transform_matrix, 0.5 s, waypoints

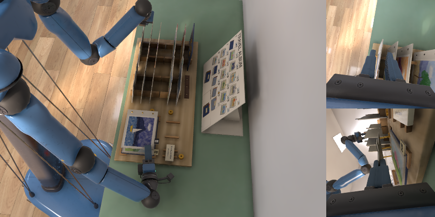R 458 -100 66, -11 99 0, 1 0 -100, 2. L 401 548 202, -7 55 -83, 99 -6 -12, 24. Base. Camera 545 -805 1399, -2 57 -82, 100 4 0
right matrix: 0.994 0.007 -0.106 0.458 0.106 -0.003 0.994 -0.100 0.007 -1.000 -0.004 0.066; gripper: 0.002
left matrix: 0.111 0.991 -0.068 0.401 0.835 -0.056 0.548 0.548 0.539 -0.117 -0.834 0.202; gripper: 0.024
base: 0.000 0.000 0.000

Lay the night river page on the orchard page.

right matrix: 0.994 0.007 -0.107 0.458 0.107 -0.002 0.994 -0.100 0.007 -1.000 -0.003 0.061; gripper: 0.000
left matrix: 0.111 0.992 -0.068 0.401 0.835 -0.056 0.548 0.548 0.539 -0.117 -0.834 0.202
